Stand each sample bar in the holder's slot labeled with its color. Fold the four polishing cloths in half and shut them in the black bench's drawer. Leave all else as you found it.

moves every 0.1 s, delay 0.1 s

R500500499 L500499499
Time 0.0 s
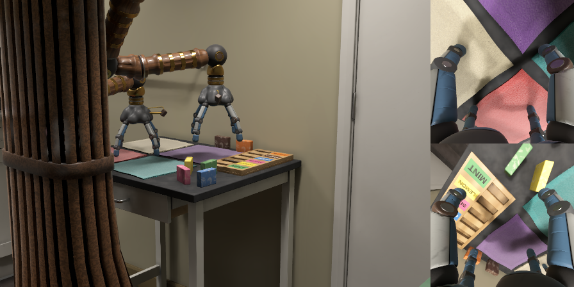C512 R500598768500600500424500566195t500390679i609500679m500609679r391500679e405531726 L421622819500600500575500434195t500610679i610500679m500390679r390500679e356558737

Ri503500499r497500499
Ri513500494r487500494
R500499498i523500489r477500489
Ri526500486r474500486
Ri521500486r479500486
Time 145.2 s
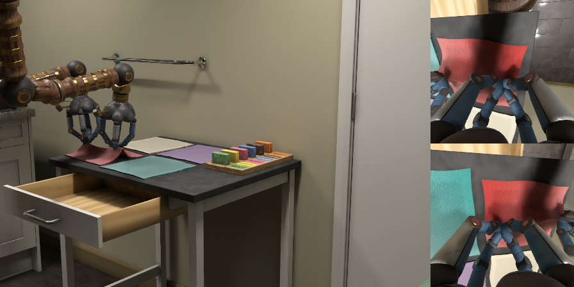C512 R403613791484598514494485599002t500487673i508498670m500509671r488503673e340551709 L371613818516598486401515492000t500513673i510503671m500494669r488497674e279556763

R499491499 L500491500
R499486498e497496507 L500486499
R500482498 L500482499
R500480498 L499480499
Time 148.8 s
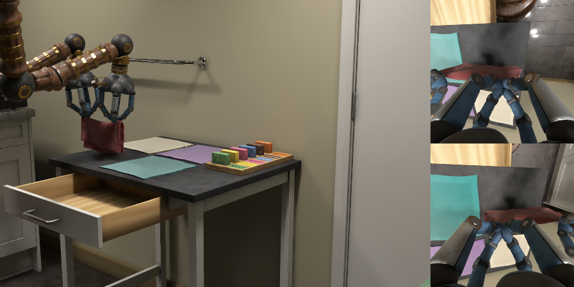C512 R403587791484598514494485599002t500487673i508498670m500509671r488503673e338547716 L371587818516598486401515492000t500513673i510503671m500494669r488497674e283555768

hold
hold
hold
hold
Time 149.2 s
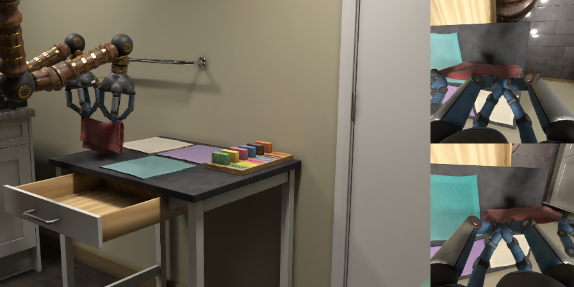C512 R403587791484598514494485599002t500487673i508498670m500509671r488503673e338547716 L371587818516598486401515492000t500513673i510503671m500494669r488497674e283555768

hold
hold
B500499500
B500493500
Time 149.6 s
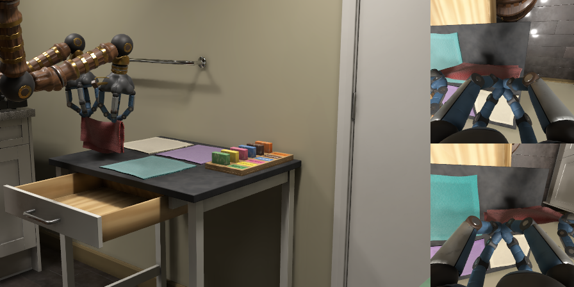C512 R403587791484598514494485599002t500487673i508498670m500509671r488503673e338547716 L371587818516598486401515492000t500513673i510503671m500494669r488497674e283555768

B500481500
B500468500
B500456500
B500447499
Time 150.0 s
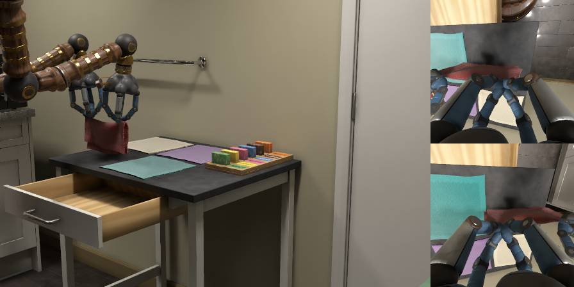C512 R410587785485598513494486599002t500487673i508498670m500509671r488503673e343547711 L378587813516598486401515492000t500513673i510503671m500494669r488497674e289555763

B500441499
B500439500
B500441500
B500446500
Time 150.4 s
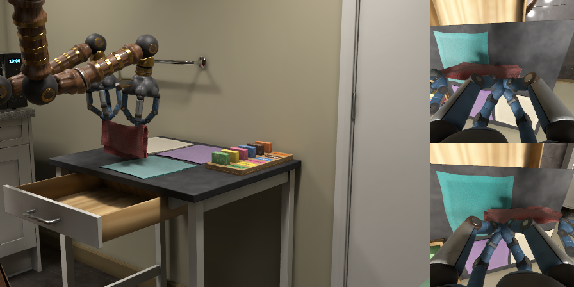C512 R431587767484598514494485599002t500487673i508498670m500509671r488503673e362547695 L399587795515598487401515492000t500513673i510503671m500494669r488497674e308555746

B500454499
B500464499
B500476500
B500489500
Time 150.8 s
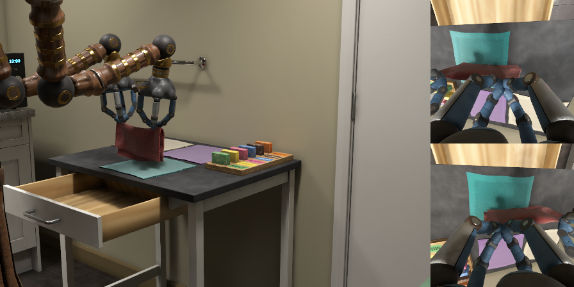C512 R445587754484598514495485599002t500487673i508498670m500509671r488503673e378547681 L414587782515598487401514492000t500513673i510503671m500494669r488497674e323555733

hold
hold
hold
hold
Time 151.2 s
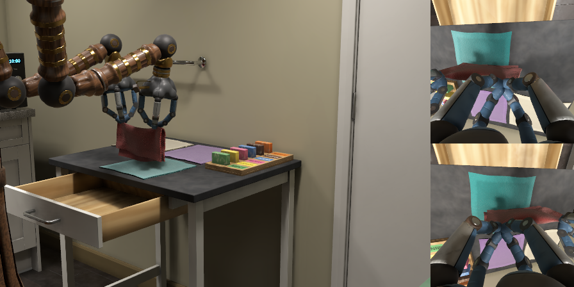C512 R445587754484598514494485599002t500487673i508498670m500509671r488503673e380547679 L413587782516598486401515492000t500513673i510503671m500494669r488497674e325555731

hold
hold
hold
hold
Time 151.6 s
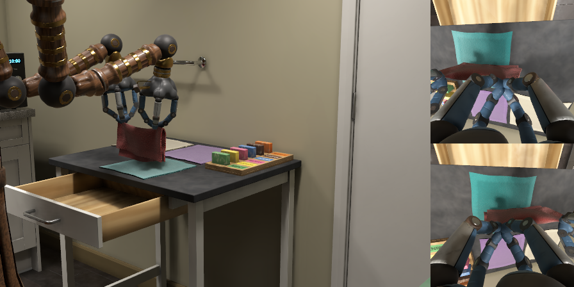C512 R446587753484598514495485599002t500487673i508498670m500509671r488503673e380547679 L414587781516598486401515492000t500513673i510503671m500494669r488497674e325555731

hold
R497499497 L497499497
R496499494 L496499494
R495500491499500501500 L494499491499500501500
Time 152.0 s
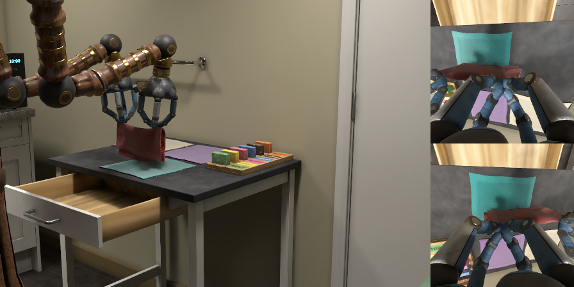C512 R445587753484598514494485599002t500487673i508498670m500509671r488503673e380547679 L413587781516598486401515492000t500513673i510503671m500494669r488497674e325555731

R493500490 L493500490
R492500490e493500498 L492500490
R492499490499500501500e486496504 L492500490499500501500
R491499490e482493509 L492499490e491501504
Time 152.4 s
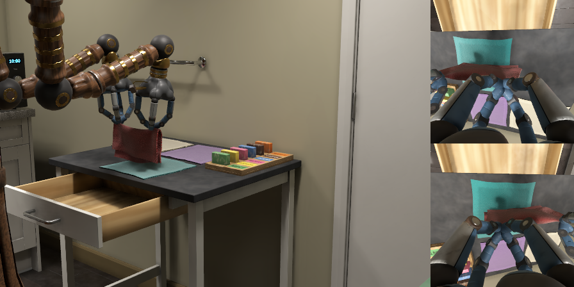C512 R442587749483598513495486599002t500487673i508498670m500509671r488503673e378549676 L410587777515598485401514492000t500513673i510503671m500494669r488497674e323556728

R492500492e483493509 L493499491e488501508
R493500492e486493508 L493500492e487501509
R494499492499500501500e488494507 L494500492499500501500e489500508
R494500491e490494506 L494500492e491500507
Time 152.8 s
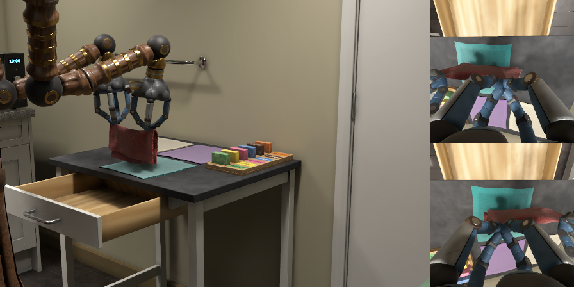C512 R439587746482598512495487599002t500487673i508498670m500509671r488503673e370546678 L407587774514598485401513492000t500513673i510503671m500494669r488497674e318556730

R494500491e489494506 L494499491e490500506
R493499491498500500500e488494506 L493499490499500500500e489500507
R492499490498500501500e489494505 L492500490498500501500e488500507
R492500490e489494504 L492500490e489499508
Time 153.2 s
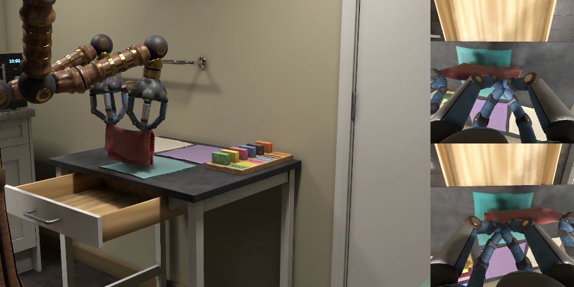C512 R436587742481598511495488599002t500487673i508498670m500509671r488503673e365544680 L404587770513598484401512492000t500513673i510503671m500494669r488497674e313557731

R493500490e489495504 L492499490e488499508
R491499489499500501500e488495503 L492499488499500501500e487500508
R489499487498500501500e487494503 L490500487e486499508
R490500486e486493502 L489500487498501501500e485499507
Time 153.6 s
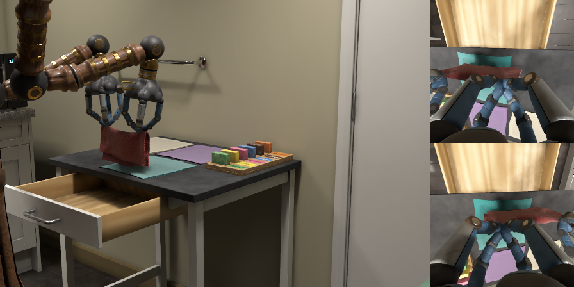C512 R432587738480597510495489599002t500487673i508498670m500509671r488503673e359542680 L401587766512598483401510491000t500513673i510503671m500494669r488497674e308557733

R489500485498499501500e485493502 L488500485498501501500e485499507
R487500483e485493501 L487500483498500502500e483499506
R486500483498500501500e484493500 L486500482e482499506
R485500481498500502500e483492499 L484500480498500502500e480498506
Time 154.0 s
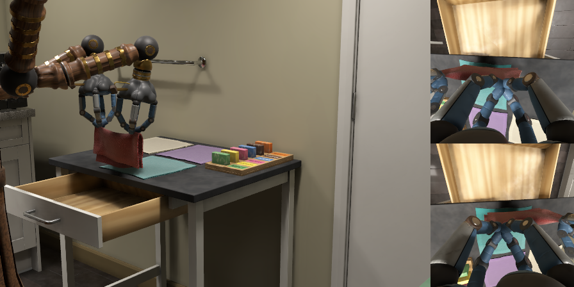C512 R427587732479597508495491599002t500487673i508498670m500509671r488503673e352539680 L396587760510598480401509491000t500513673i510503671m500494669r488498674e301557733

R483500478498500502500e482492498 L483500478498500502500e477497509
R482500477498500502500e479489500 L482501477498500502500e475495514
R482501478497500502500e478486503 L481501478497501502500e473493518
R483502478e477483505 L482501478e473490521
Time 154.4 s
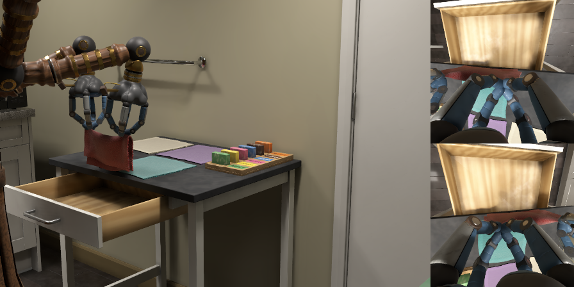C512 R420588722476597506495493600002t500487673i508498670m500509671r488503673e342535679 L388588751508597479401506491000t500513673i510503671m500494669r488498674e290555737

R483502478498500501500e476481506 L483502478498500502500e474489522
R482502478498500501500e476477509 L482503477498500502500e474486526
R482503478498500501500e476472513 L482503477e474482531
R482504478498499501500e477472513 L482503478498501501500e476481530
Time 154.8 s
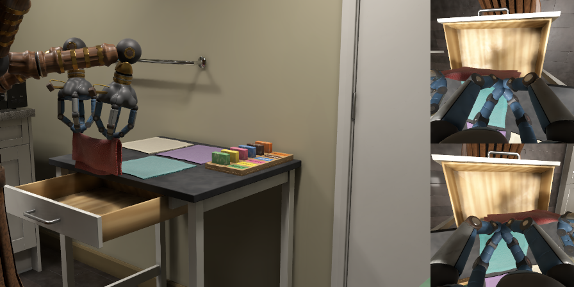C512 R412589713475597504496495600002t500487673i508498670m500509671r488503673e331526681 L380589741506597477400504491000t500513673i510503671m500494669r488498674e278550747

R482504478498499501500e480474510 L483503478498500501500e479482526
R482504478498500501500e481476508 L483504478498500501500e481482523
R482505478498500501500e483475508 L483504478498500501500e483482522
R483505478e484475508 L483504478e485486515
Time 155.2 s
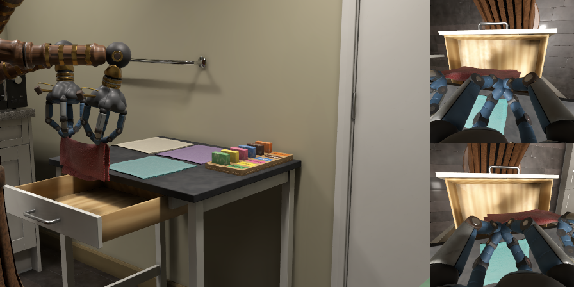C512 R403591704473596502495497600002t500487673i508498670m500509671r488503673e321515686 L372591732505597475400502491000t500513673i510503671m500494669r488498674e268542759

R483504478498500501500e486475509 L483504479498501501500e485491505
R482504478e487475509 L483504479e486494500
R482504478498500501500e489474510 L482504478499500501500
R484506480e492476511 L484506479499500501500e488491507
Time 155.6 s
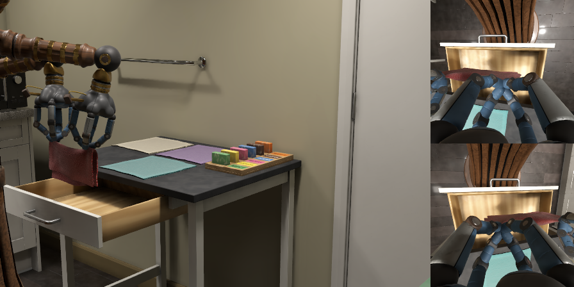C512 R396593695472596501496498600002t500487673i508498670m500509671r488503673e315504689 L364593723504596473400501491000t500513673i510503671m500494669r488498674e261538762

R486509482e495478512 L486508482499500501500e492487516
R488513485e499482514 L488512485e494489514
R490515488498500501500e501490508 L491516489499500501500e494494505
R493518491e501501500 L494519491e494498499
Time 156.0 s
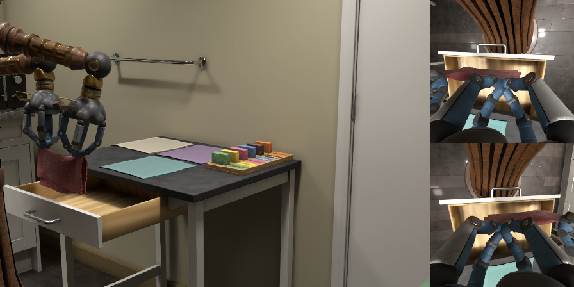C512 R390598688471596500496499600002t500487673i508498670m500509671r488503673e313494695 L358598716503596472400500491000t500513673i510503671m500494669r488498674e258533766

R496521493e501507496 L495521494e495499498
R498522496e502509497 L498522496e497500498
R500522498e504509497 L500521498e499501498
R501520499e504509498 L500520500e499501498
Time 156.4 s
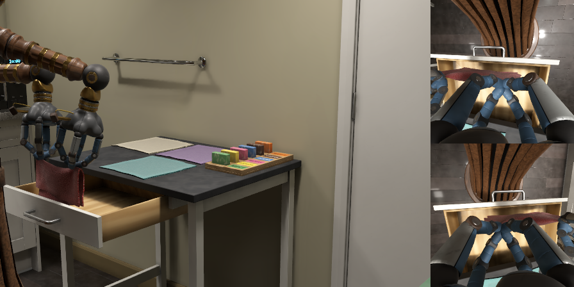C512 R388607686471596498496501600002t500487673i508498670m500509671r488503673e314497694 L356608714502596471400499491000t500513673i510503671m500494669r488498674e256533766

R500518499e503508498 L500518499
R500515499e502506498 L500514499
R500512499e502505498 L500512499
R500509499e502504499 L500509498
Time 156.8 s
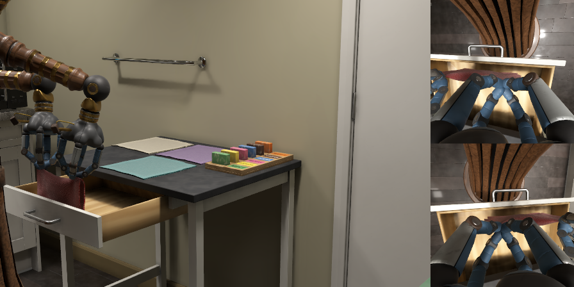C512 R388615686470596498496501600002t500487673i508498670m500509671r488503673e316501693 L356615714502596471400499491000t500513673i510503671m500494669r488498674e257534765

R500507499e501503500 L500507498
R500504498e500501500 L500503499
L500501499
hold
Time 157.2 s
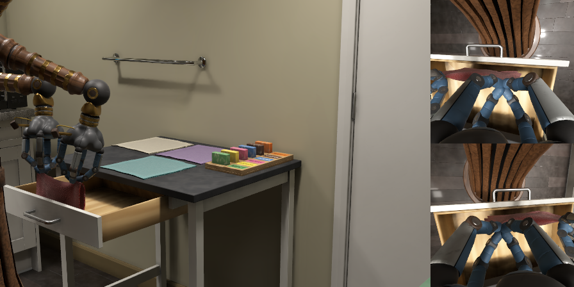C512 R388618686471596498496501600002t500487673i508498670m500509671r488503673e317502693 L356618714502596471400500491000t500513673i510503671m500494669r488498674e257535764

hold
hold
hold
R501500499
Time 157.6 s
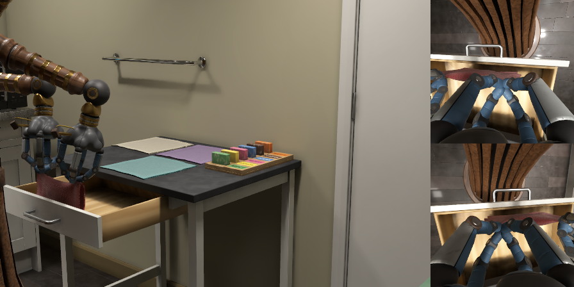C512 R388618686471596498496501600002t500487673i508498670m500509671r488503673e317502693 L356618714502596471400500491000t500513673i510503671m500494669r488498674e257535764

L501499498
R501500499
hold
L500500499
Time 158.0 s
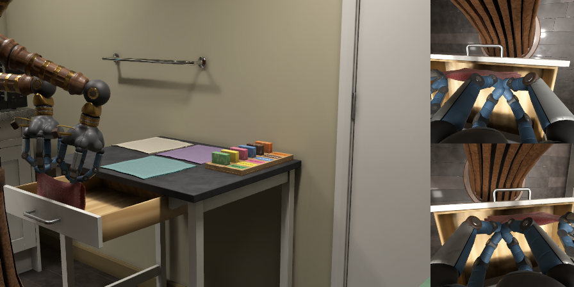C512 R388618686471596498496501600002t500487673i508498670m500509671r488503673e317502693 L356618714502596471400500491000t500513673i510503671m500494669r488498674e257535764

hold
hold
hold
hold
R501501499 L501501499
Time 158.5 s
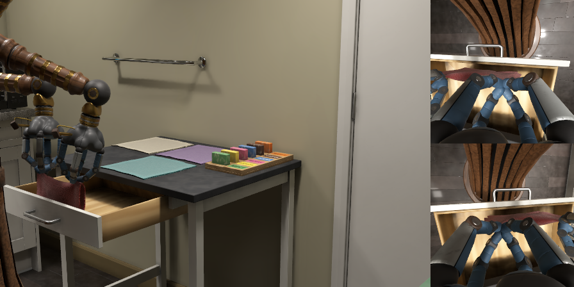C512 R388618686471596498496501600002t500487673i508498670m500509671r488503673e317502693 L356618714502596471400500491000t500513673i510503671m500494669r488498674e257535764

R501503499 L501503500
R502506500 L502506500
R502508501 L502508500
R503510501 L502509501
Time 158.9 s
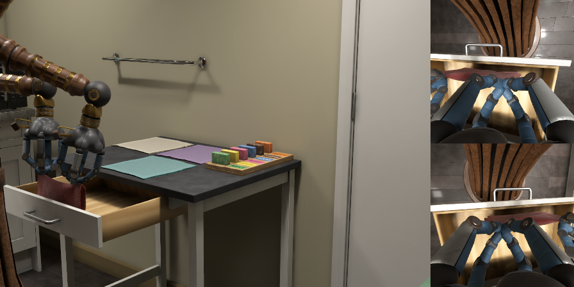C512 R389619686471596498496501600002t500487673i508498670m500509671r488503673e318503693 L357620714502596471400499491000t500513673i510503671m500494669r488498674e258535764

R503511501 L503510501
R504512502501500499500 L504512503
R506512504 L505513504501500499500
R507512505501500499500 L506512505
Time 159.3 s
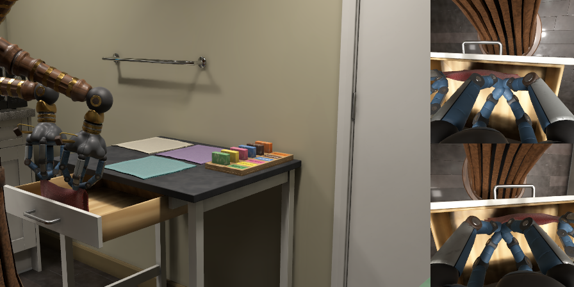C512 R390624688471596498496500600002t500487673i508498670m500509671r488503673e320506693 L358624715502596471400499491000t500513673i510503671m500494669r488498674e259536764

R507511506502500499500 L507511506501500499500
R507511508502500499500 L508511508502500498500e503503496
R508511508502500498500 L508510508502500498500
R508510508502500498500 L508510508502500498500
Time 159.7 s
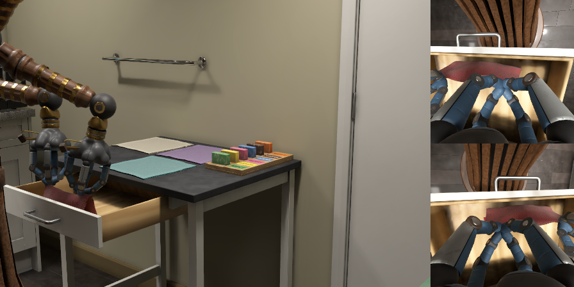C512 R393630691472596500496499600002t500487673i508498670m500509671r488503673e323510693 L361630719504596473400501491000t500513673i510503671m500494669r488498674e261537763

R508510508502500498500 L508511508502500498500
R508511508502500498500m500474480 L508511508502500499500
R508511508502500498500 L508510508502500499500
R508510508502500499500 L508510508502500498500
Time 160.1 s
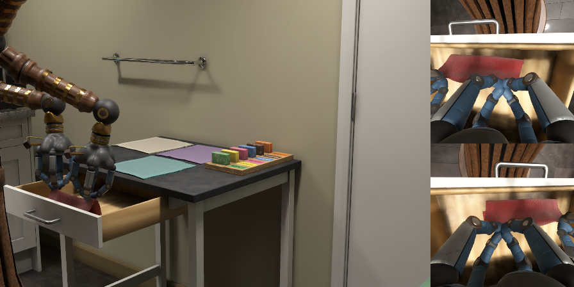C512 R397635695475597502495496600002t500487673i508498670m500509671r488503673e326513693 L365635723506597475400504491000t500513673i510503671m500494669r488498674e264538762

R508510508502500499500 L508510508502500498500
R508510508502500498500i475502481 L507510508502500498500
R508510507502500498500 L507510508503500498500
R508510508502500498500 L508510508e504505495
